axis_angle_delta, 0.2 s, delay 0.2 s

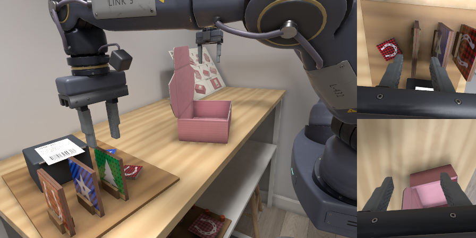R 529 -268 222, -3 20 -98, -100 1 3, 70. L 534 403 140, 0 0 -100, 30 95 0, 40. Base. Camera 227 693 303, 42 -85 -33, -91 -42 -6

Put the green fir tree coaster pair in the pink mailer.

right position: 0.0 0.0 0.0
left position: 0.0 -0.3 -4.8; rotation: -0.03 0.28 0.96 0.8
base: 0.0 0.0 0.0
